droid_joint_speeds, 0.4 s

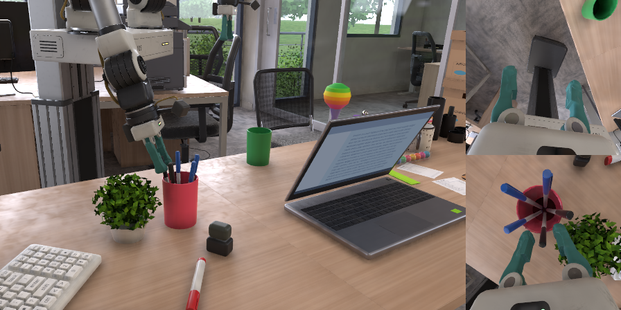R joints 69 56 18 107 21 11 -89, 356 -463 882, 34 5 -94, 15 -99 0, 28. L joints -19 2 -8 131 0 47 11, 351 120 1106, 0 0 -100, 0 -100 0, 72. Torso joints 770. Camera 651 -1212 1171, -19 93 -32, 98 21 3

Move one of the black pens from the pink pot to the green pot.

[-0.01, 0.03, -0.01, -0.02, 0.00, 0.00, 0.00, 1.00, 0.00, 0.00, 0.00, 0.00, 0.00, 0.00, 0.00, 0.00, 0.000]
